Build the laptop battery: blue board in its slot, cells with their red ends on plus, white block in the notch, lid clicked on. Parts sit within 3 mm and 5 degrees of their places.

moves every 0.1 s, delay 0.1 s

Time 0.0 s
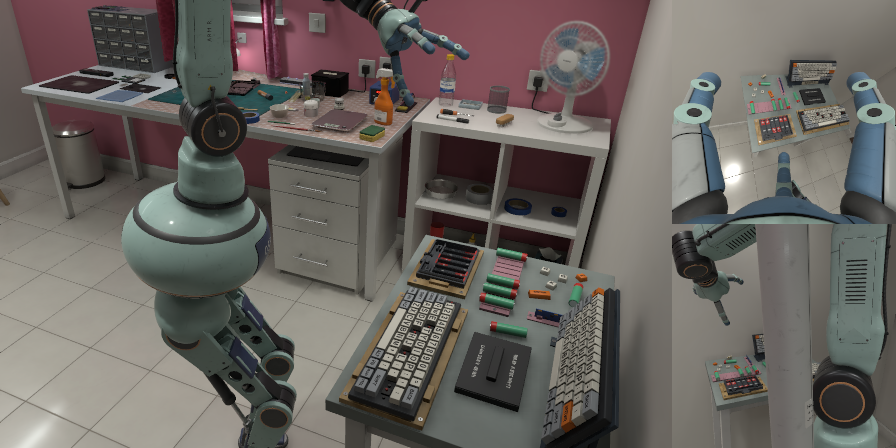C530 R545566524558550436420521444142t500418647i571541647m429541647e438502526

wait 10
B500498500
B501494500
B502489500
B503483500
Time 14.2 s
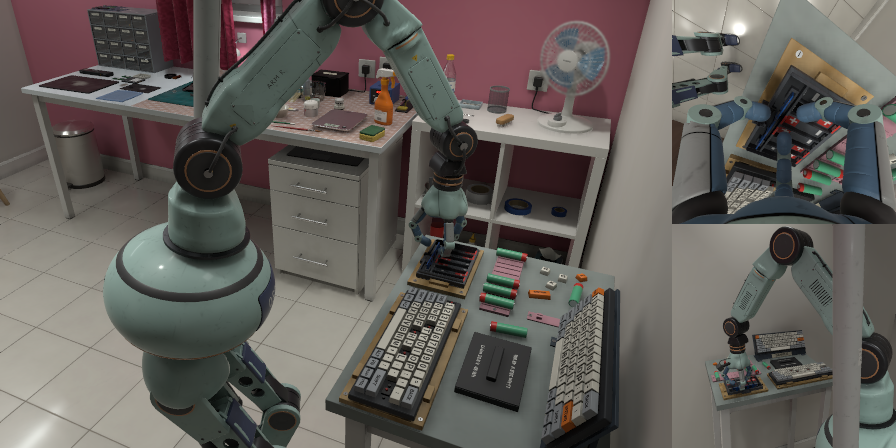C530 R553657502498600499591501458033t500475633i521512632m479512632e501526491

R516495500500487500500
R524497500500478500500
R530498501500470500500
R531499501500465500500
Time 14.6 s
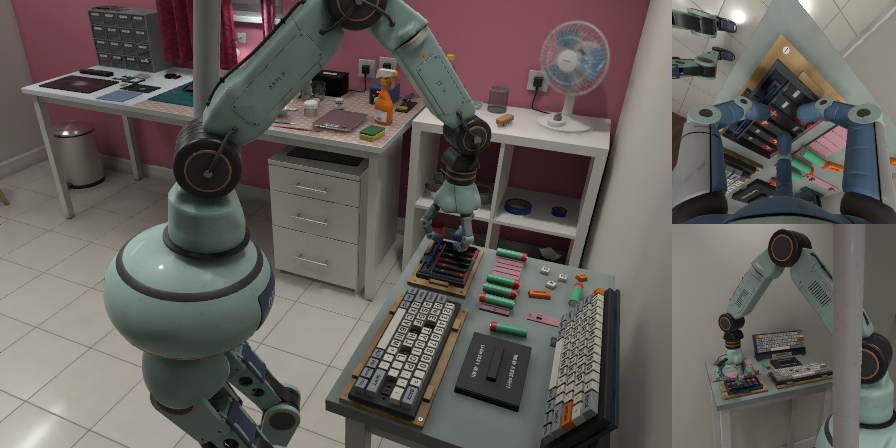C530 R563655503498600498599501489033t500475633i521512632m479512632e505529491

R529500500501464500500
R528500500501462499500
R528500500501462499500
R528501501501462500500
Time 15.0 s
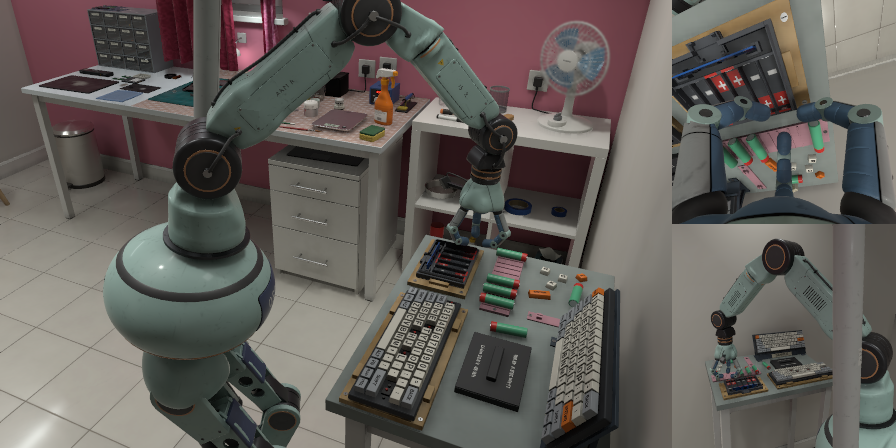C530 R575655503499600499590501543033t500475633i521512632m479512632e510535491

R530502501500462500500
R531502501500463499500
R531502501501467499500
R526504500501476500500
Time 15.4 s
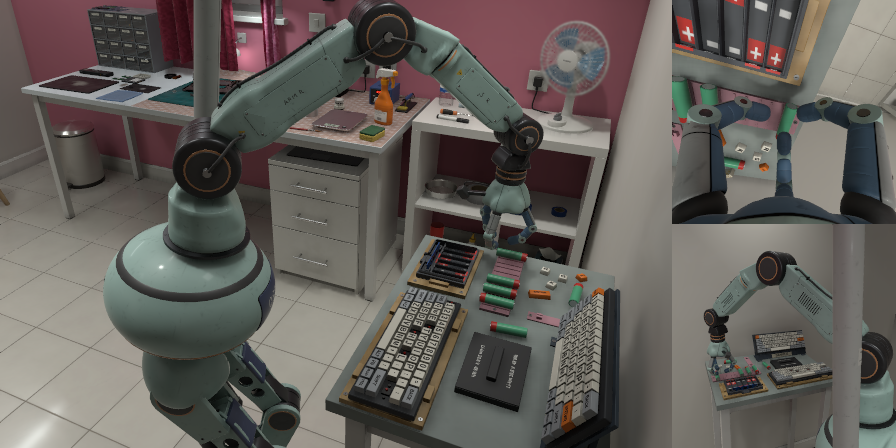C530 R589656503500600500555500584033t500475633i521512632m479512632e517545491

R520506500500485500500
R511504500
R504501500500498499500
hold
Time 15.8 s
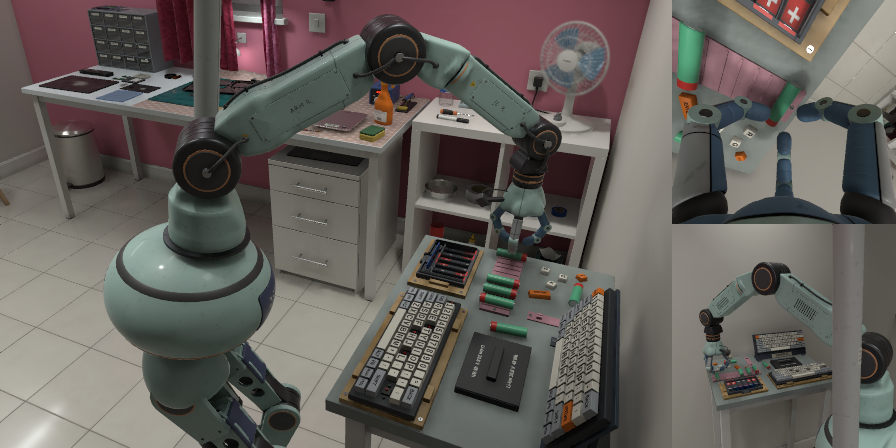C530 R594657504500600500542500591033t500475633i521512632m479512632e520550492

hold
R499509502500501500500
R498517503
R499516502
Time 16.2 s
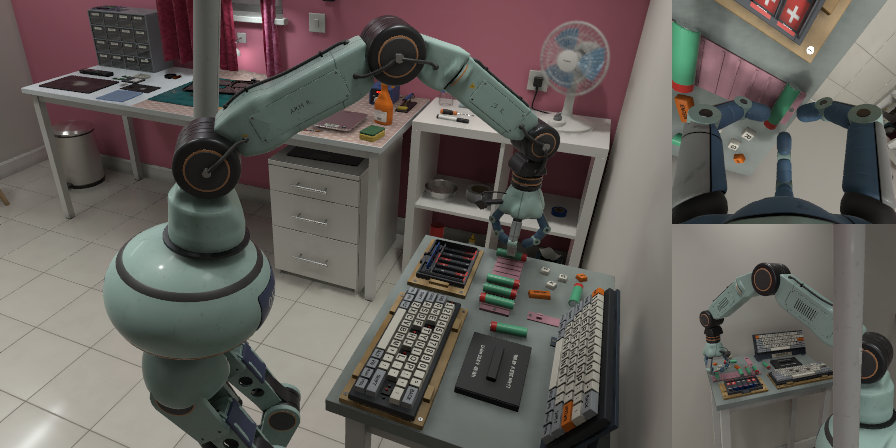C530 R594661504500600500543500590033t500475633i521512632m479512632e521552492

R499510500
R499506500
R500502500
hold
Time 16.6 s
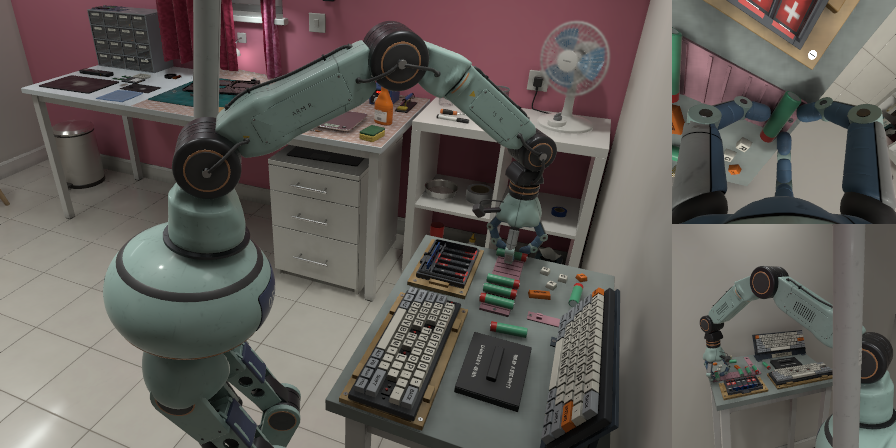C530 R594664504500600500543500590033t500475633i521512632m479512632e522553492

hold
Rt500506499i496498500m504498500
hold
Rt500505500m504498500
Rt500498500i496498500m504497500
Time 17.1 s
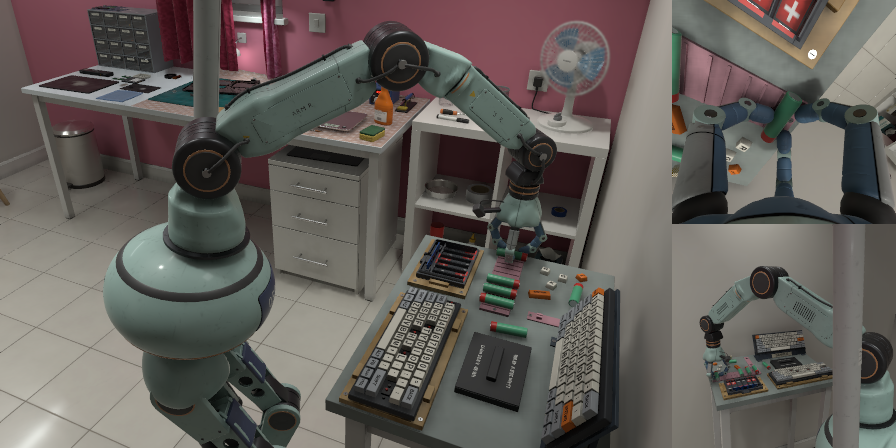C530 R594664504500600500543500590025t500480633i518510632m482511632e522553492

Ri496498500m504497500
Ri496498500m504497500
Ri496497500m504497500
Ri496497500m504497500
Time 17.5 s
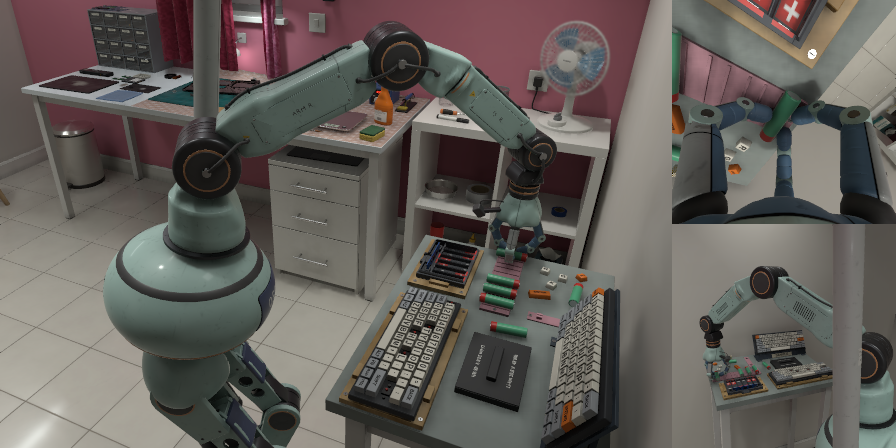C530 R594664504500600500543500590021t500477632i514508633m486508633e522553492

Ri496497500m505497500
Ri496497500m505497500
Ri495497500m505497499
Rm505496499
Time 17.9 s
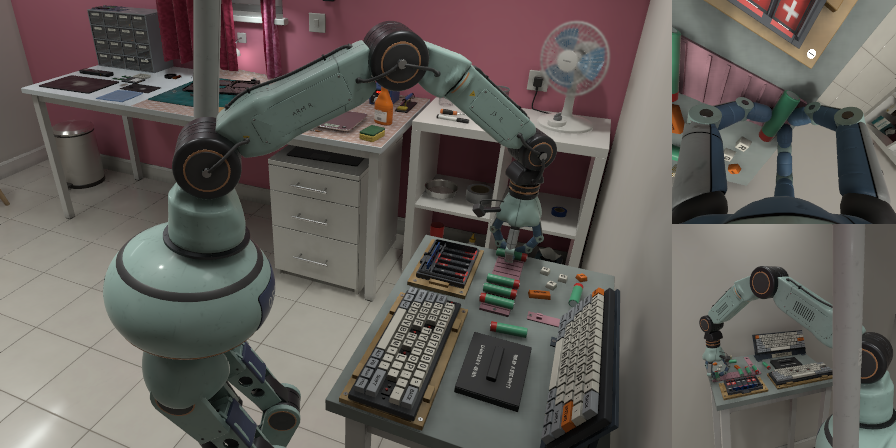C530 R594664504500600500543500590016t500476633i510507633m490507634e522553492

Ri495496499m505496499
Ri495496499m505496499
Rt500503499i498498498m502498498
Rt500506498i496496496m504496496
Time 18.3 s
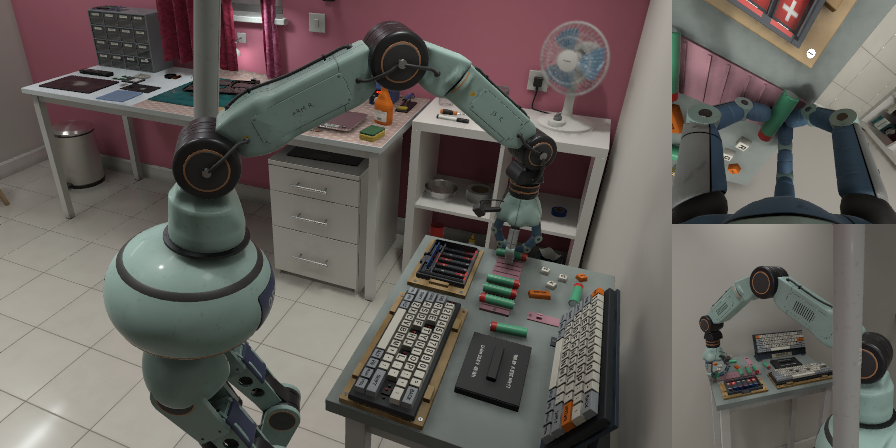C530 R594664504500600500543500590012t500476633i507506634m493506634e522553492

R499499499i496496495m504496495
R499491500501501500500t500506498
R495483500503501500500
R481479502506500501500
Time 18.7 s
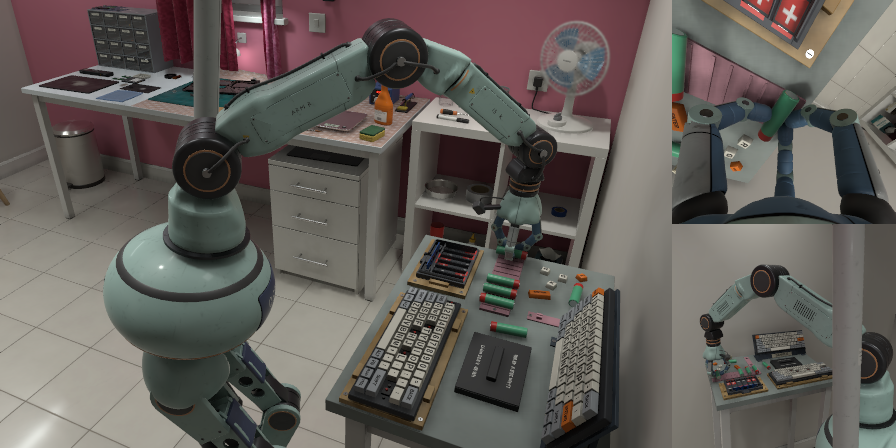C530 R593660504500600502544498590012t500477633i507506633m493506633e520550491

R466479504510500502500
R457486505513500503500
R454494506514501503500
R459501505512501503500
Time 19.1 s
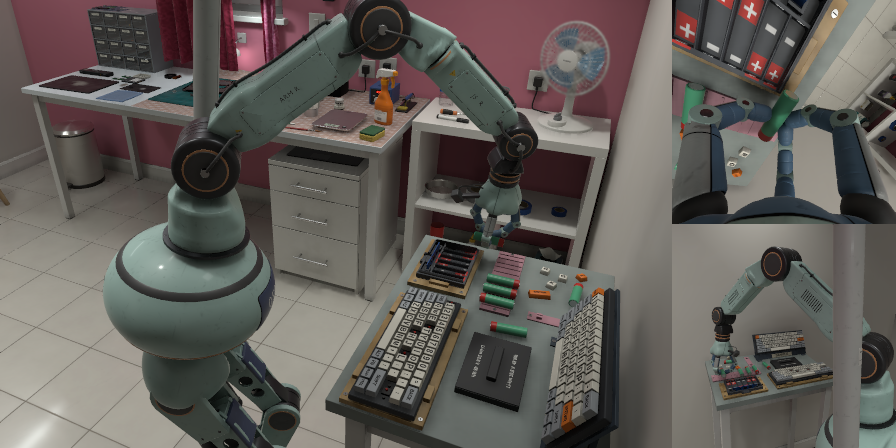C530 R575654507497598519545484588012t500477633i507506633m493506633e511536487

R467506504509500502500
R481507503
R492506501502500501500
R497504500
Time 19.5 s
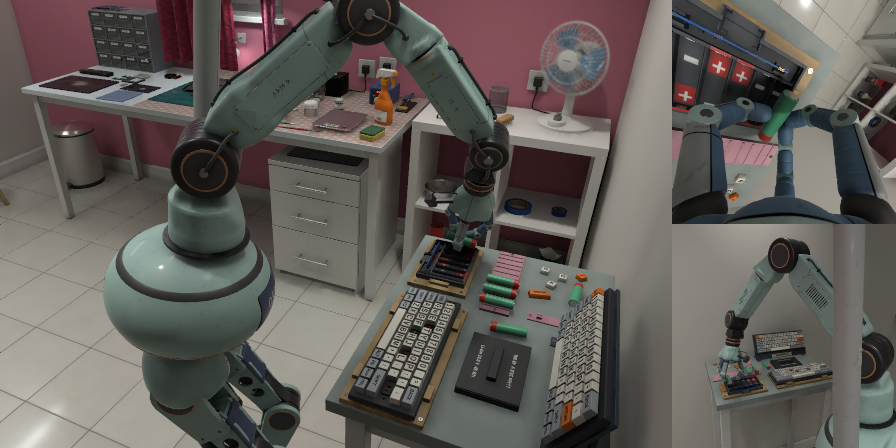C530 R566656508496596527545478586012t500477633i507506633m493506633e509533485

hold
hold
hold
R500502501500500501500
R500503501500500502500
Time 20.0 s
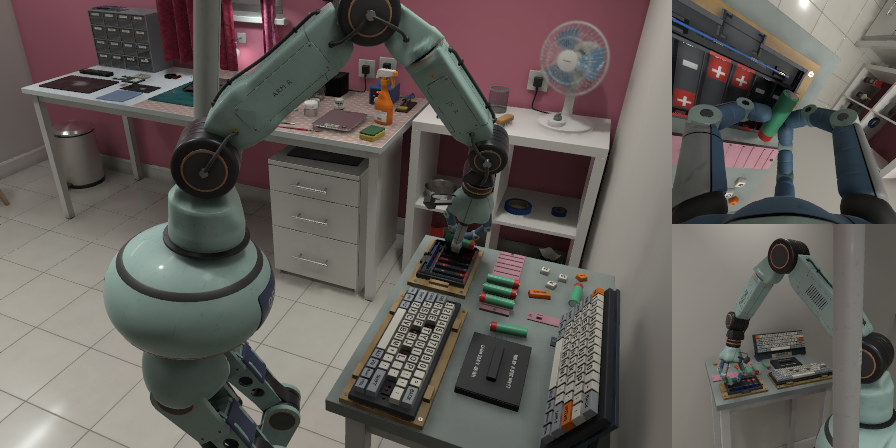C530 R566657508495596527545478586012t500477633i507506633m493506633e509533485

R500504501500500502500
R500504500
R501504499
R502502499
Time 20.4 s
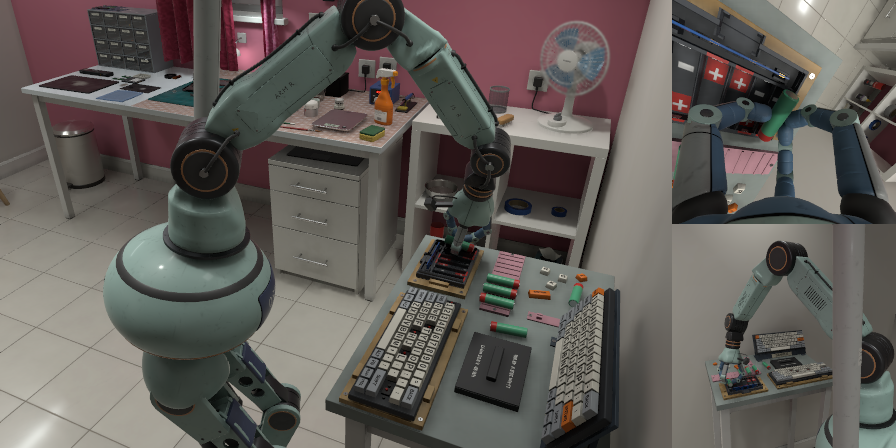C530 R566659508493596527546479586012t500477633i507506633m493506633e510535485

R503501499
R503500499
hold
hold
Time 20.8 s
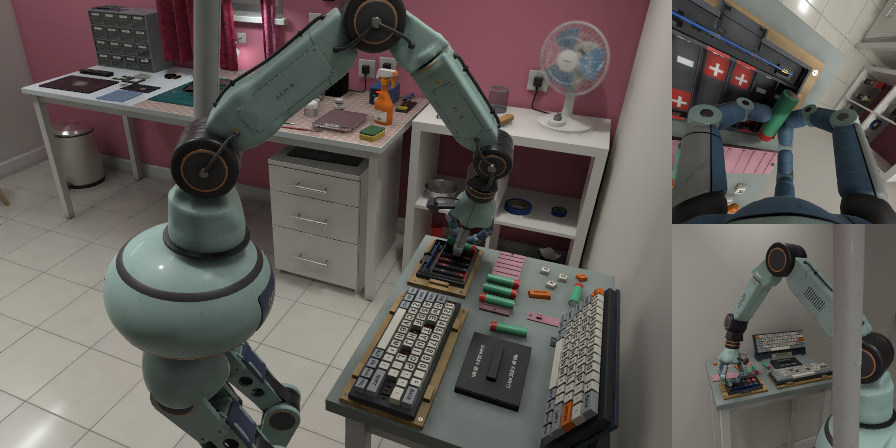C530 R567659508493596527546479586012t500477633i507506633m493506633e511536485

hold
R500499500t500504498i500498498m499498498
R500499500499500499500t500501499i508503499m492503499
R499498500496499499500t500499500i513506500m486506500
R497497498491499498500i514506501m486506501
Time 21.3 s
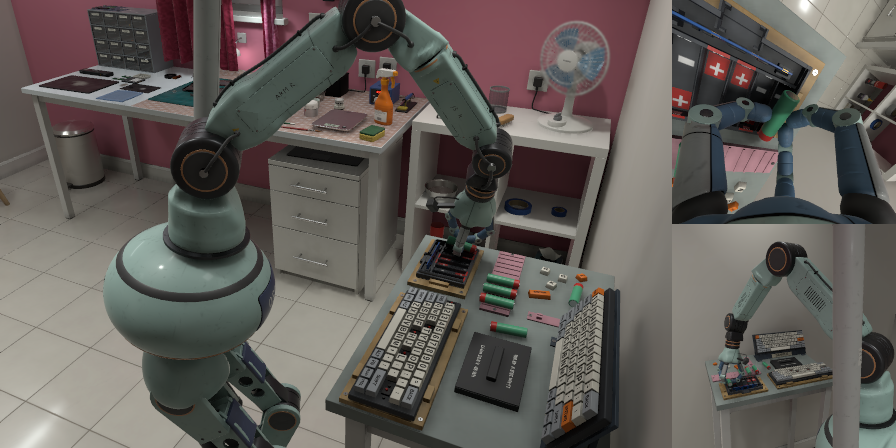C530 R566659508494597525545480587020t500477633i513508632m487508632e510535486

R495496495486499497500t500499500i510505501m490504501
R493497493483499496500i504502500m496502500
R495499491484499496500
R497501494490499497500
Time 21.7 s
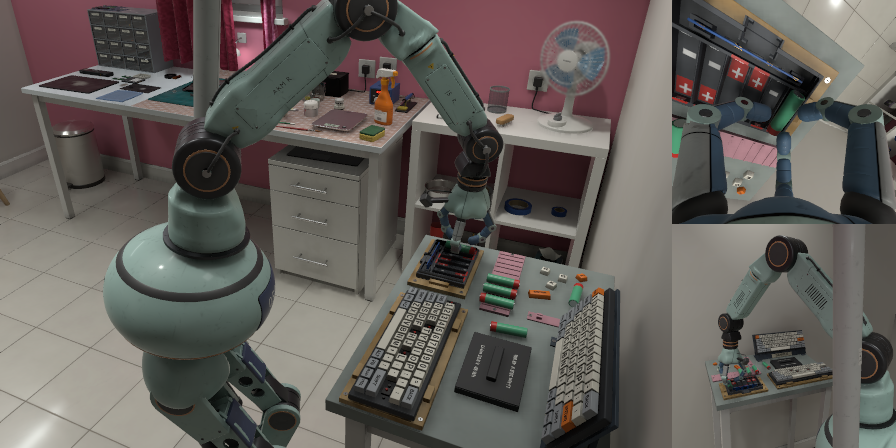C530 R564658504499600503543498590033t500476633i522513633m478512633e506531491

R499504498
R500506500
R500507500
R500507500
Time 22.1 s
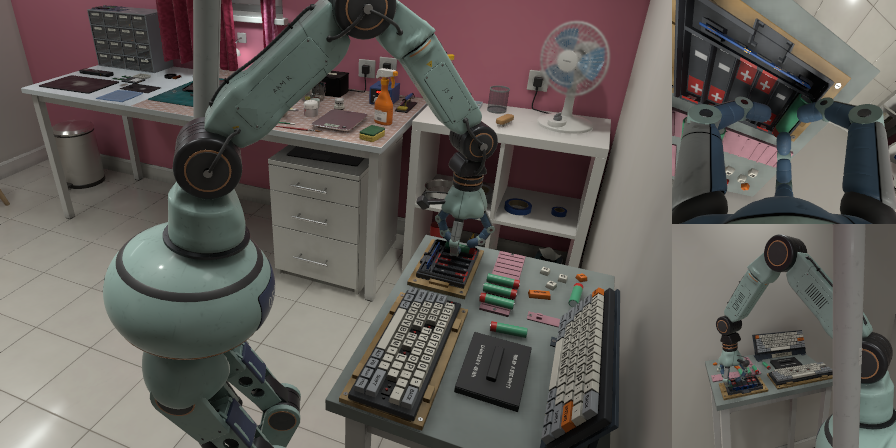C530 R564659504500600500543500590033t500476633i521512631m479512632e507532491

R500507500m500500501
Ri500501502
R499506499
Ri501501504m500501503
Ri501502504
R499504499500502501500t500505500i498499503m502499503
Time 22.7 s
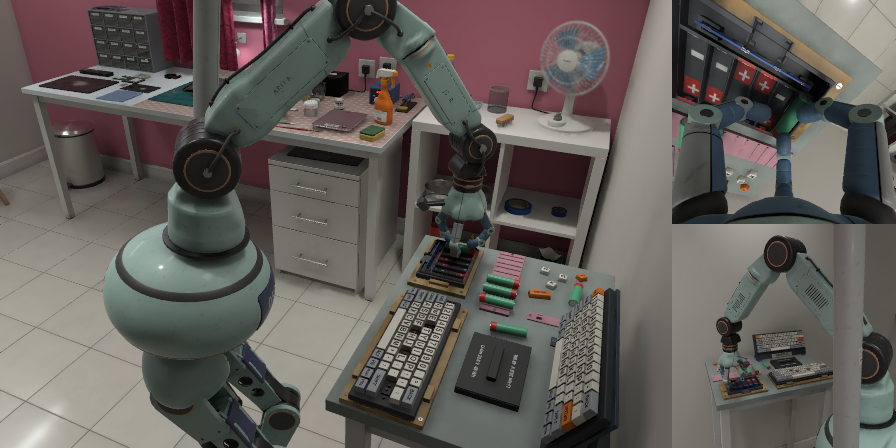C530 R564660504501600500543499590032t500476633i521511631m479512631e507532491

R496496497500507501500i497499502m503499502
R493488494500515500500t500505500i496498501m503498501
R489487491501527499500t500500499i499499499m501499499
R485492489502537499500t500502499i496498498m504498498
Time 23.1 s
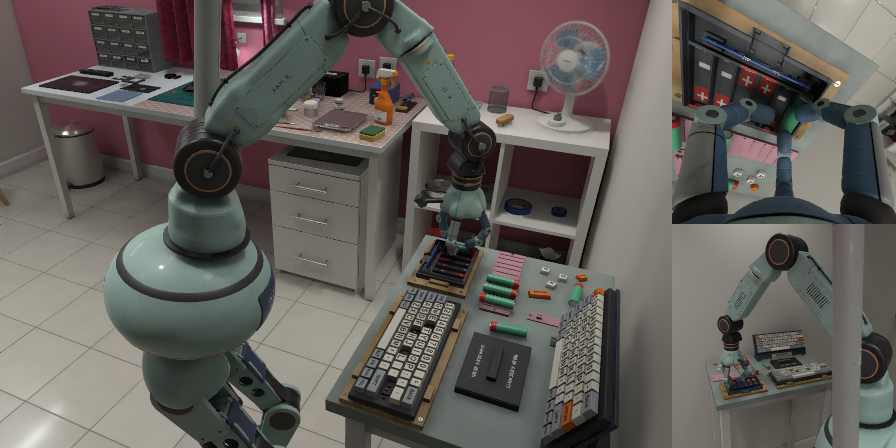C530 R562656502501600501557499582024t500481633i518510633m482511633e503528490

R485497489502541498500t500501500i498499500m502499500
R485498490502543498500t500501499i497499499m502499499
R485499490501542498500t500502498i496498498m504498498
R485500490500542497500t500501500i499499500m501499500
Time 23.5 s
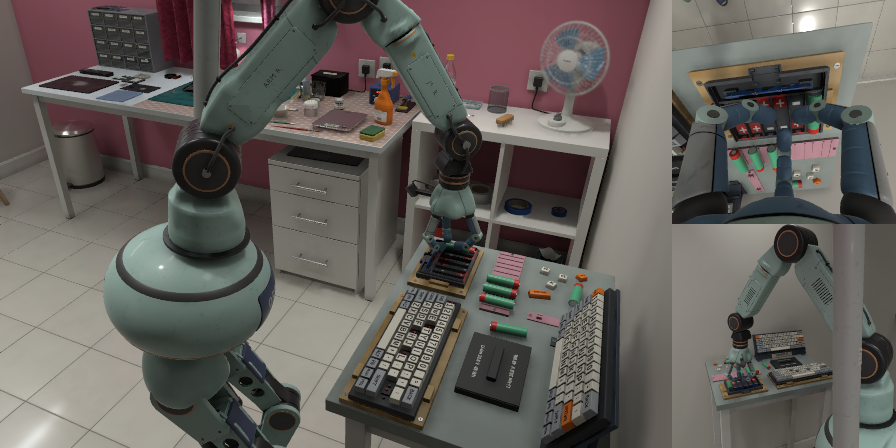C530 R556655497505600502594495533020t500482632i515509632m484509632e498523487

R485500489500543497500t500502500i498498499m503498499
R485501489500541498500t500498502i502501502m498501502
R485503489499534498500t500499501
R486504490499524498500
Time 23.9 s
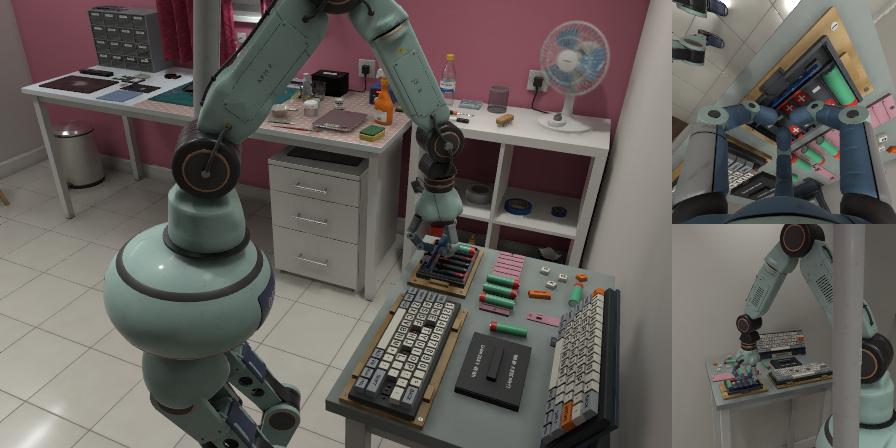C530 R549655492509600498596491472018t500482632i514508632m486508632e495520486

R492503494500512499500
R498501498
hold
hold
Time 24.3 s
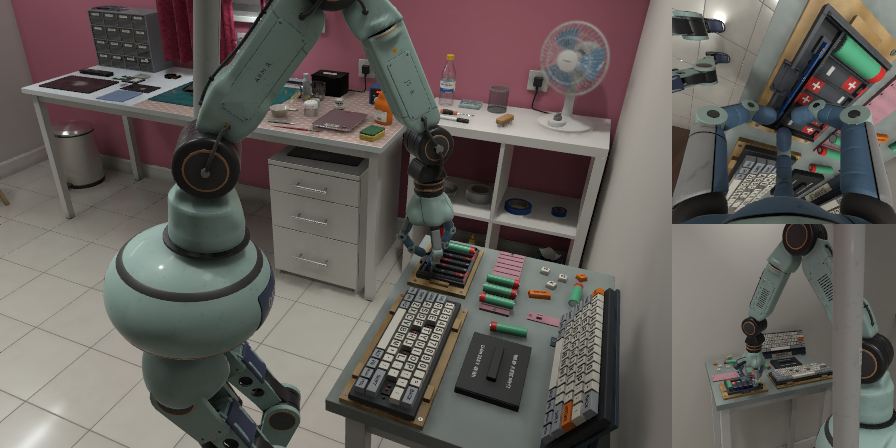C530 R546656490510599496590489458020t500482632i515509633m484509633e494520486

R501505499
R502509499500501501500
R501508499
R500505499
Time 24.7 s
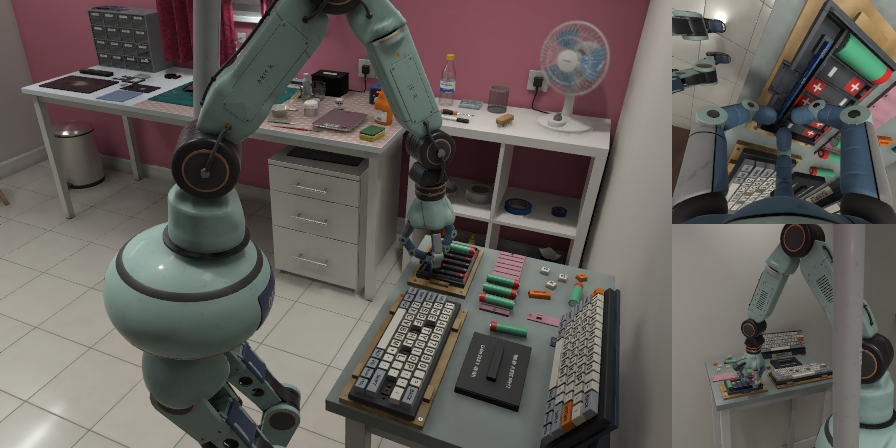C530 R547659490509600496590490457020t500482632i515509633m484509633e496522486

hold
R500501500
hold
hold
hold
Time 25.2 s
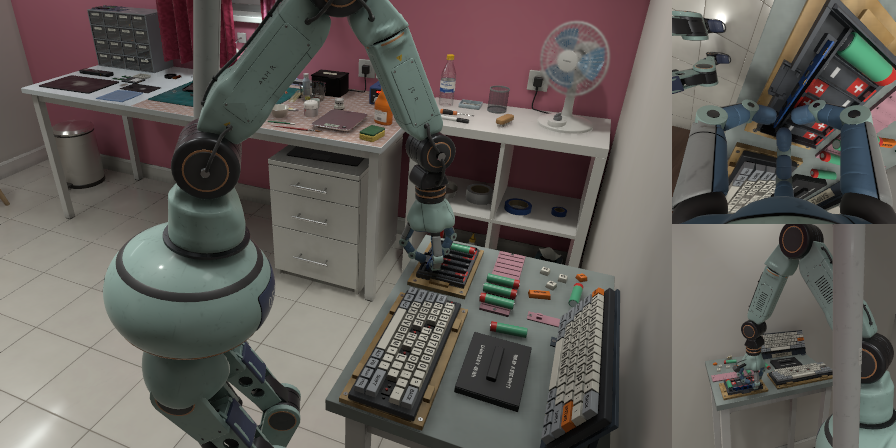C530 R547659490509600496590490457020t500482632i515509633m484509633e497522486

Rt500505500i496498500m504497500
hold
Rt500505500i496497500m505497500
Rt500504500i496497500m505498500
Rt500504500i496497500m505498500
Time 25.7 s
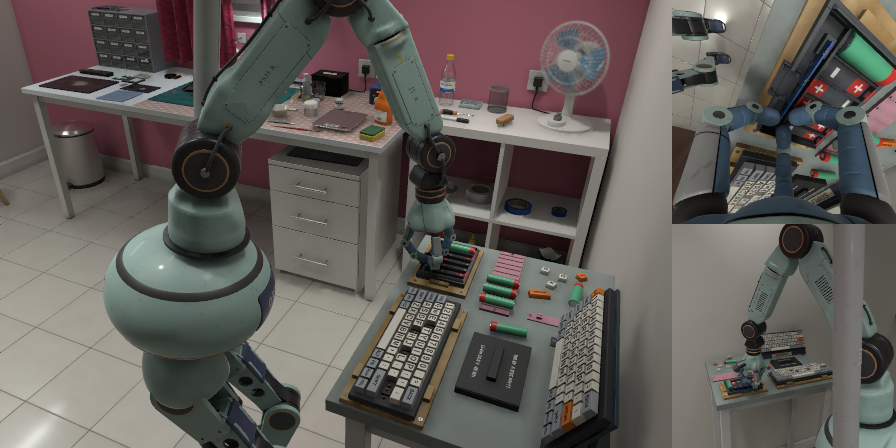C530 R547659490509600496590490457010t500487632i512507633m488506633e497522486

Rt500504500i495498500m505497500
Rt500505500i495498500m505497500
Rt500505500i495498500m505497500
Rt500501499i498499498m502498498
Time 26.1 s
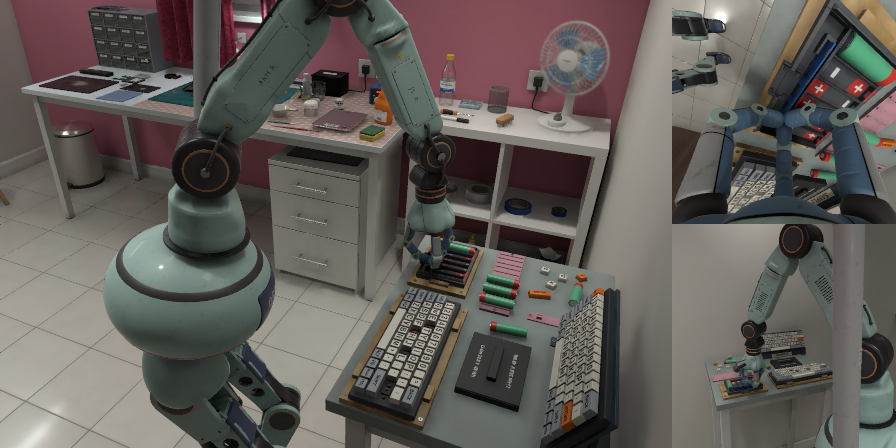C530 R547659490509600496590490457001t500491633i507505634m493505634e497522486

Rt500502497i496497495m504496495
hold
Rt500505498i494496496m506496496
Rt500505498
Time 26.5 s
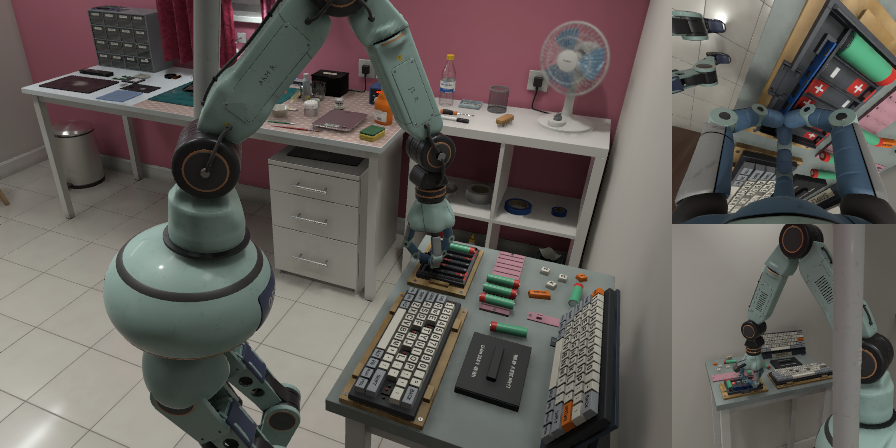C530 R547659490509600496590490457000t500491632i507504632m494504633e497522486

Rt500503498i496497497m504497496
Rt500497499i502500498m498500498
Rt500491500i509504500m491504499
Rt500489500i511505500m489506500
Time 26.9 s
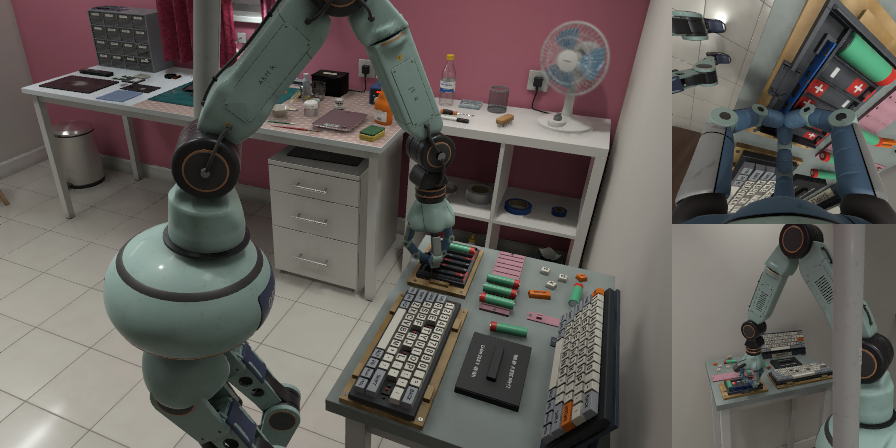C530 R547659490509600496590490457002t500490632i507504632m493504632e497522486

Ri509505501m491505501
hold
hold
hold
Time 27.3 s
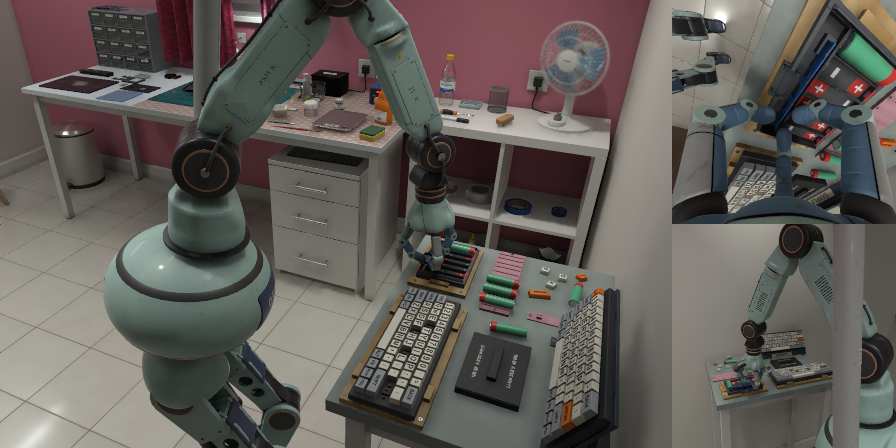C530 R547659490509600496590490457024t500480632i517510633m483510633e497522486

hold
R500499500
R500498500
R500496500
R500494500
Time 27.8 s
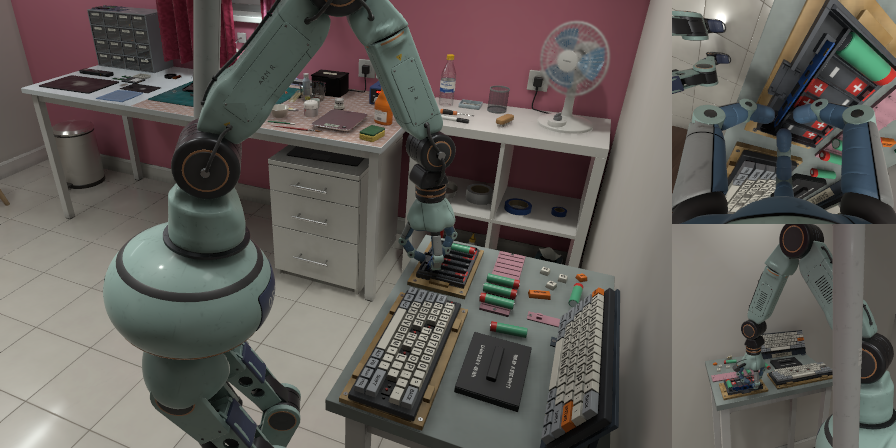C530 R547658490509600496590490457024t500480632i517510633m483510633e496521486

R500494500
R500495500
hold
hold
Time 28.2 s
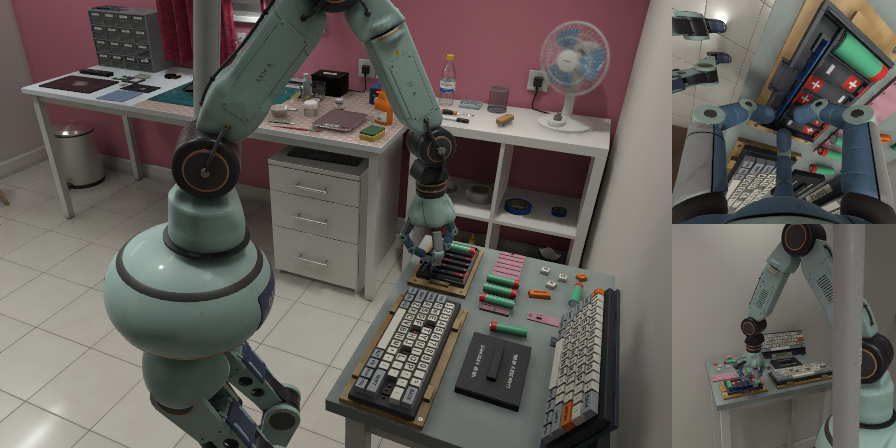C530 R547656490509600496590490457024t500480632i517510633m483510633e495520486

hold
R506495498500495500500t500496500i504502500m496502500
R513490496500488501500
R524491492500476502500i503502500
R533496489501466503500
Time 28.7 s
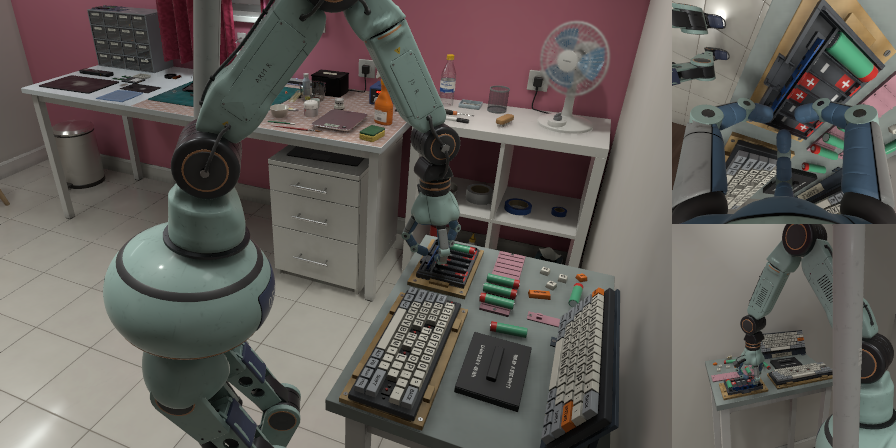C530 R551654489508600497595491469031t500477632i520511633m480511633e496521484

R535499487501460503500
R533500488500458503500
R530500490499457503500
R528500491499458503500
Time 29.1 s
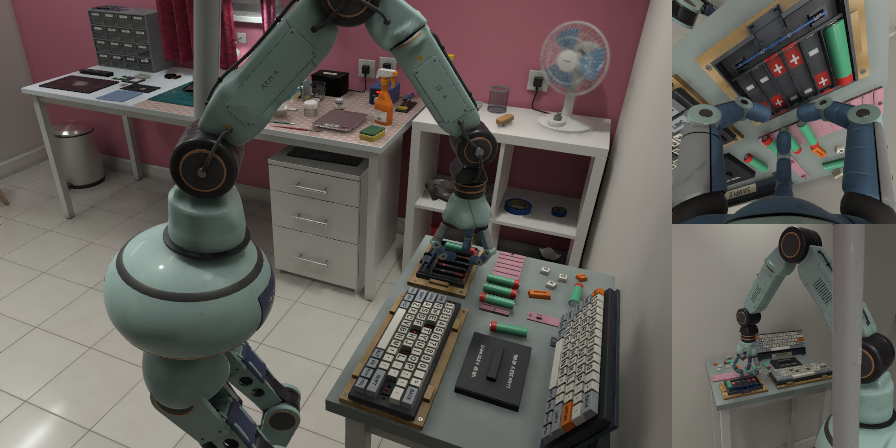C530 R565653484504600501596496528032t500476632i521512633m479512633e504528481

R527500491498458503500
R526501491497457502500
R526501491497457502500
R525501492497459502500
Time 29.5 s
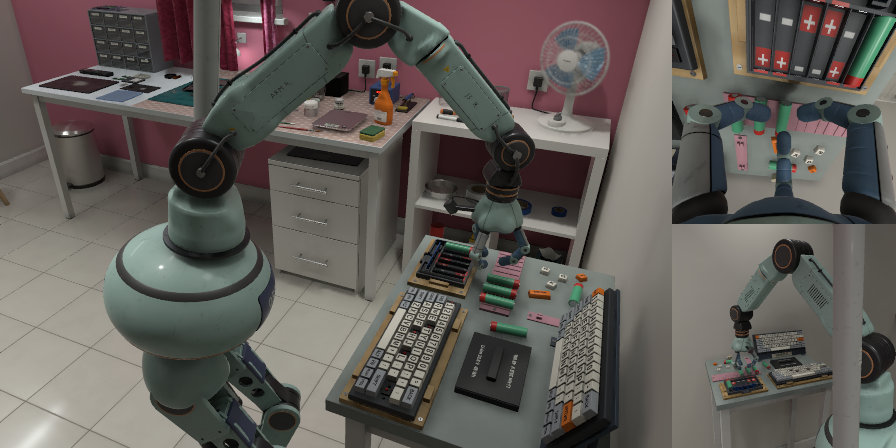C530 R577653480499600499559502580032t500476632i521512633m479512633e511536480

R525501492497458501500
R526502491496457500500
R527502491496457500500
R527502491496457499500
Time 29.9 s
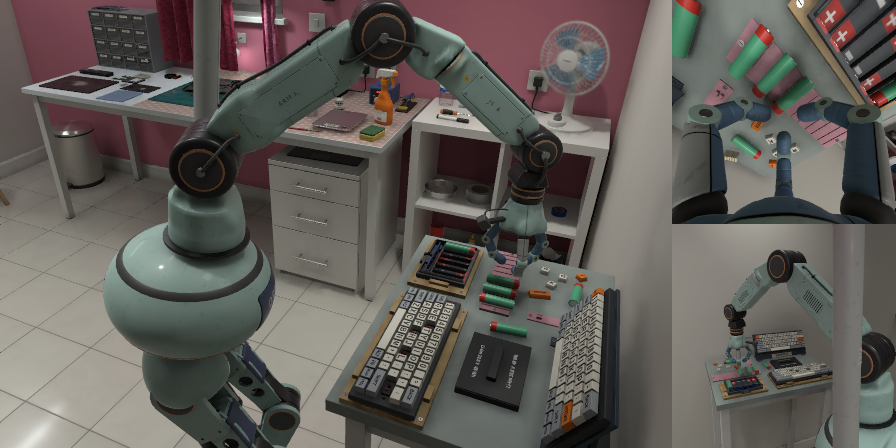C530 R588654476500600493500507600032t500476632i521512633m479512633e517543480

R528502490497458498500
R530503489497458498500
R532505489497459498500
R533507489497462498500
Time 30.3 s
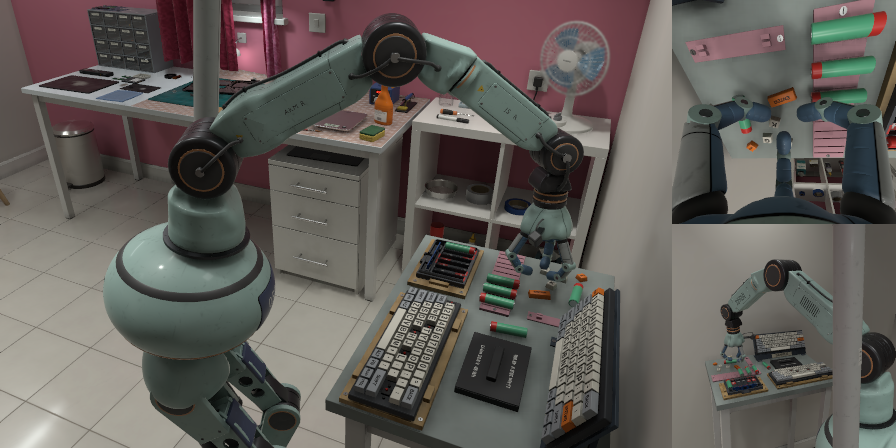C530 R601655471507599490440512579032t500476632i521512633m479512633e522551478

R527509490498472498500
R520510492499481498500
R511506496500491498500
R503502499500497499500
